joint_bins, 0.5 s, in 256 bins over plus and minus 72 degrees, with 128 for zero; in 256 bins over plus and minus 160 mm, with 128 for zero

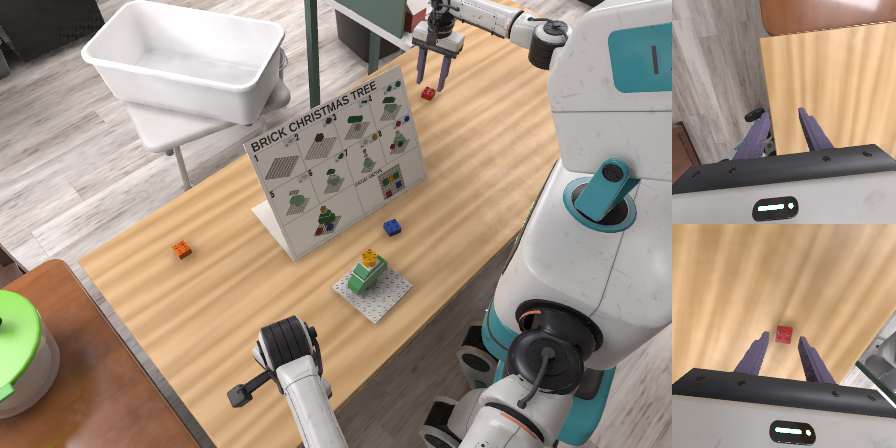R joints 90 53 -98 39 -84 85 -103, 538 -568 51, -1 0 -100, 100 -2 -1, 54. L joints 80 84 -75 119 -89 95 -68, 360 390 102, 0 0 -100, 97 -23 0, 54. Torso joints 373. Base. Camera 168 575 1001, 30 -49 -82, -86 -51 0

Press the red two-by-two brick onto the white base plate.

123 128 128 127 129 123 128 109 128 128 128 128 128 128 128 107 128 128 128 128
